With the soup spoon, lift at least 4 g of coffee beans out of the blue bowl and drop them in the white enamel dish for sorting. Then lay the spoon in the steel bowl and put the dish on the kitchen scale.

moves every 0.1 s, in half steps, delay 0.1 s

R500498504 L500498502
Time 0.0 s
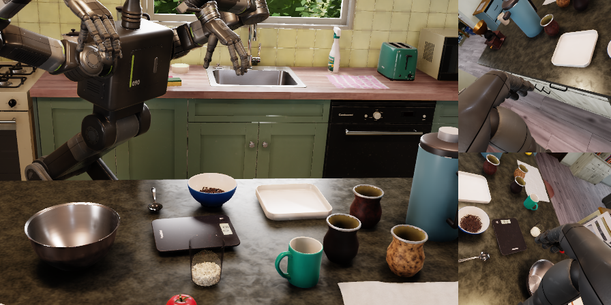C522 R427569563500600500584500446096t515488623i521606624m504606625r487607622l472604602e346566594 L498594643500600500416500554096t515512623i521394624m504394625r487393622l472396602e520559722

Rm500498500
Ri498500500m500481499r500489501l500498501
R500496502i496500500m500456485r500458494l502476507
Ri495500500m502445462r502437467l506446496 L500498504
Rm502459456r503449447l507439468
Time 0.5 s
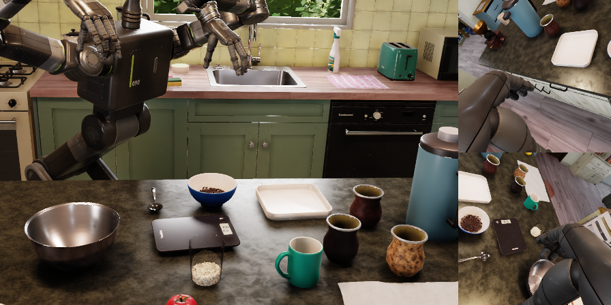C522 R427569563500600500584500446081t515488623i517606624m504561609r488563614l474577609e346566594 L498594643500600500416500554096t515512623i521394624m504394625r487393622l472396602e520559722

Ri498500500m502482469r502477457l505461455
Rl501488464
Rm500499494r500500496l500500486
Ri500499500m500500495r500500495l500501494
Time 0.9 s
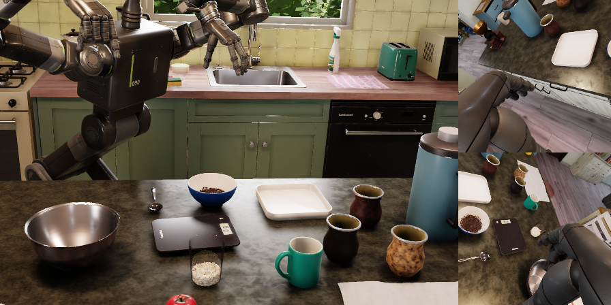C522 R427568563500600500584500446072t515488623i516605624m506543578r490540571l478538563e346566594 L498594643500600500416500554096t515512623i521394624m504394625r487393622l472396602e520559722

R500500502t500506501i500494501
R502502504t500511501i500489501
R502502504t500512501i500486498
Rt500511499i499486492
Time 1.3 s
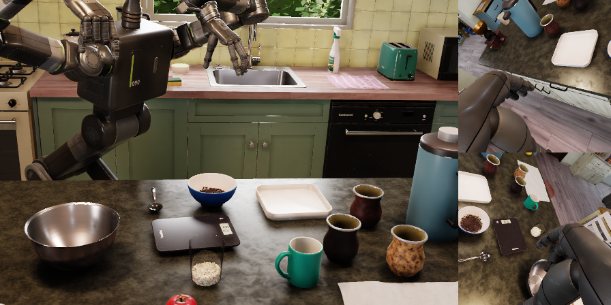C522 R427569563500600500584500446056t515498624i516593625m506544574r490540566l478539560e346566593 L498594643500600500416500554096t515512623i521394624m504394625r487393622l472396602e520559722

R500498502t500511494i500486485
Rt500513485i501488485
Rt500511484i501490491
Rt500509488i501490497
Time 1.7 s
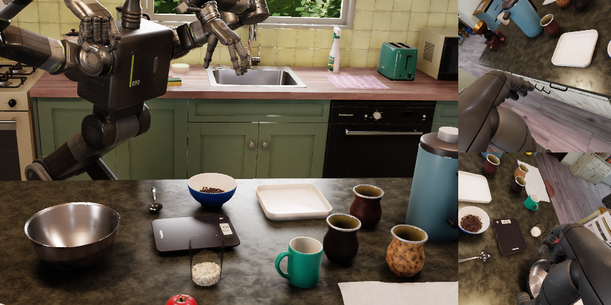C522 R427569563500600500584500446031t516514612i516576608m506544574r490540566l478539560e346566593 L498594643500600500416500554096t515512623i521394624m504394625r487393622l472396602e520559722

Rt501510495i501495500
R500496506t502510498i501495500
Rt501501499i501496499r500501499l501500499
Rt500505498i501489496m500500497r500500498l501501498
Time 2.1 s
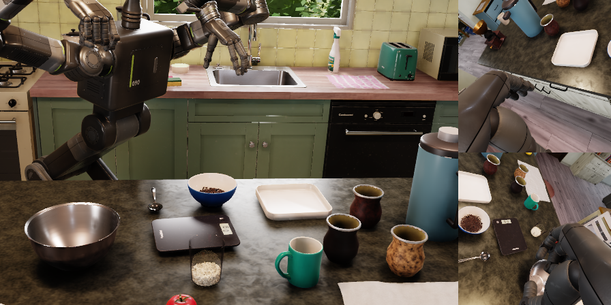C522 R427569563500600500584500446017t517524606i517568608m506544574r490540566l478539560e346566593 L498594643500600500416500554096t515512623i521394624m504394625r487393622l472396602e520559722

Rt500499500i500499500m501500500r500501500l501500500
R500496502t500502500m500500501r500500501
Rt500501500i500501501r500500501
R500502500t500502500i499502500
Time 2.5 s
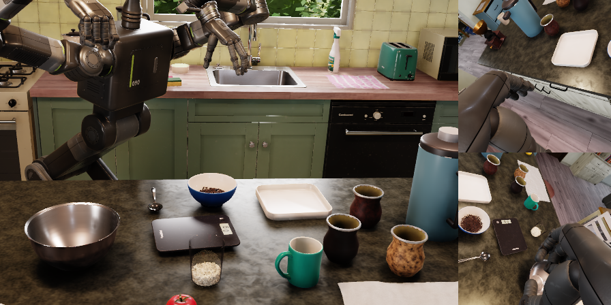C522 R427569563500600500584500446015t517525606i518566607m506543574r490540566l479539560e346566593 L498594643500600500416500554096t515512623i521394624m504394625r487393622l472396602e520559722

R500512496500498500500
R502526488500496500500e498516494
R507540480502492500500e496520494
R509554474502490500500e496528490
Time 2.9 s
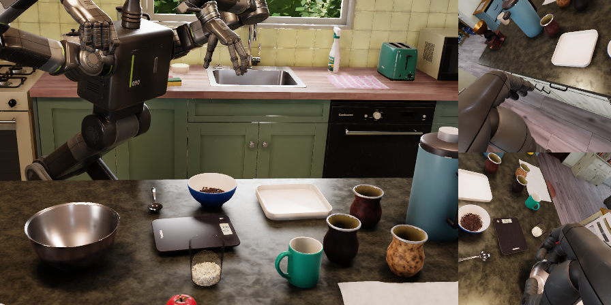C522 R427573561500600500585500448014t517526606i517568607m506543574r490540566l479539560e346568593 L498594643500600500416500554096t515512623i521394624m504394625r487393622l472396602e520559722

R513570470502488500500e498536486
R517584471502484500500e501542484
R523596475502482502500e503548482
R529606479502478502500e505554480
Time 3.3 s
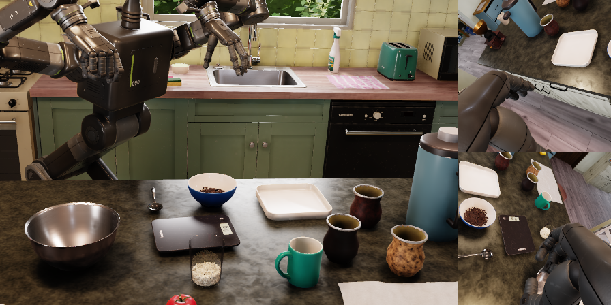C522 R430589555499600503590502457014t517526606i517568607m506543574r490540566l479539560e345575590 L498594643500600500416500554096t515512623i521394624m504394625r487393622l472396602e520559722

R535612485502476500500e511554478
R540616495502474500500e515554478
R544618506500472500500e517552481
R547620516498470498500e519552481
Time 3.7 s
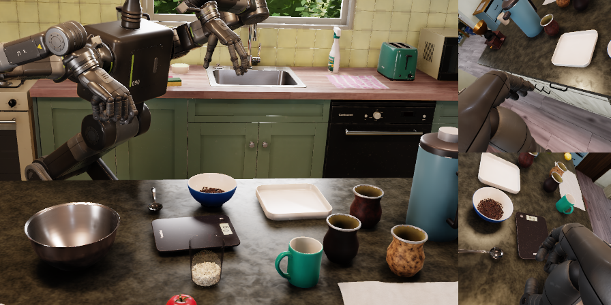C522 R439617552498600504597503476014t517526606i517568607m506543574r490540566l479539560e348589585 L498594643500600500416500554096t515512623i521394624m504394625r487393622l472396602e520559722

R549614526498468498500
R549606534498468498500
R545600540498470498500
R541588541498472498500
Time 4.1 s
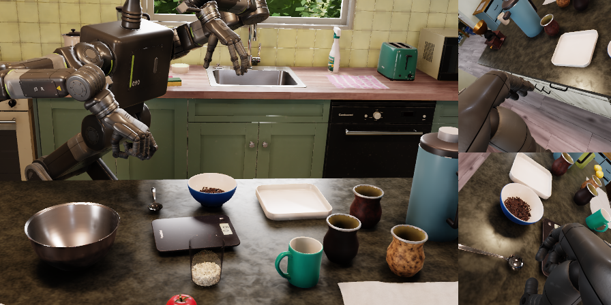C522 R449640558499600502600502499014t517526606i517568607m506543574r490540566l479539560e353598581 L498594643500600500416500554096t515512623i521394624m504394625r487393622l472396602e520559722

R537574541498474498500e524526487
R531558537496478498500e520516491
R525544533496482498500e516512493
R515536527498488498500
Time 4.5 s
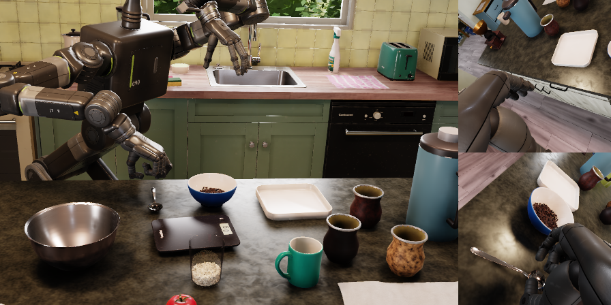C522 R456653565499600500599501515014t517526606i517568607m506543574r490540566l479539560e358602579 L498594643500600500416500554096t515512623i521394624m504394625r487393622l472396602e520559722

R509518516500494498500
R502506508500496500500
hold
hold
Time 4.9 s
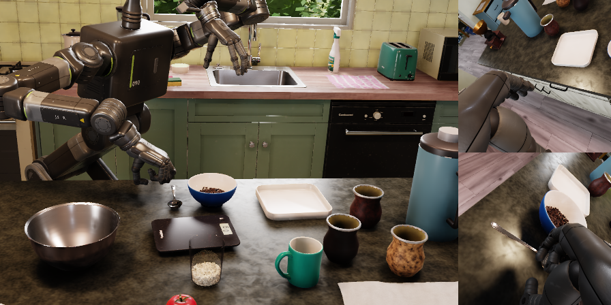C522 R457656567500600500598500519014t517526606i517568607m506543574r490540566l479539560e359604579 L498594643500600500416500554096t515512623i521394624m504394625r487393622l472396602e520559722

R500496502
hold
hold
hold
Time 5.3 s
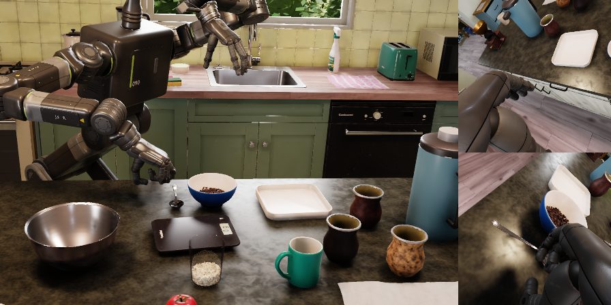C522 R457656567500600500598500519014t517526606i517568607m506543574r490540566l479539560e359604579 L498594643500600500416500554096t515512623i521394624m504394625r487393622l472396602e520559722

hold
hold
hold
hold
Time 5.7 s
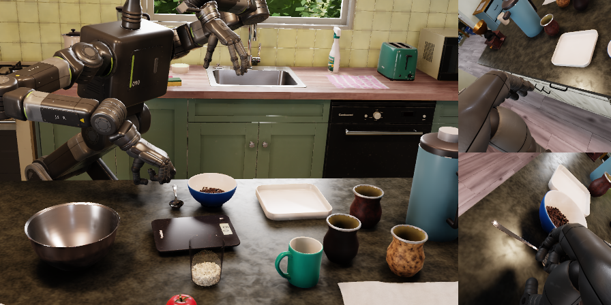C522 R457656567500600500598500519014t517526606i517568607m506543574r490540566l479539560e359604579 L498594643500600500416500554096t515512623i521394624m504394625r487393622l472396602e520559722

R511502516
R525510533
R538516551500502500500
R544520558
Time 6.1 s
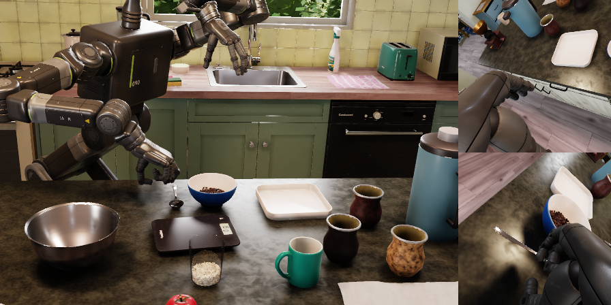C522 R462658573500600500598500518014t517526606i517568607m506543574r490540566l479539560e362606578 L498594643500600500416500554096t515512623i521394624m504394625r487393622l472396602e520559722

R538524553
R531526541
R517528525
R506526512
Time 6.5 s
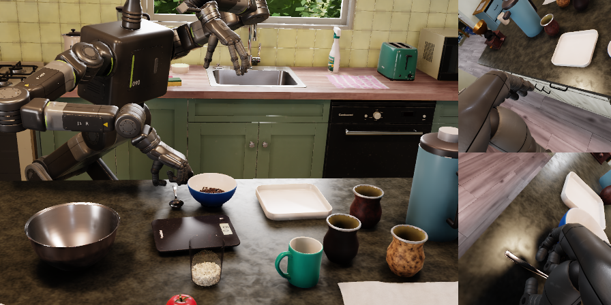C522 R468664581500600500598500518014t517526606i517568607m506543574r490540566l479539560e368612577 L498594643500600500416500554096t515512623i521394624m504394625r487393622l472396602e520559722

R500524504
R500518502
R500512502
hold
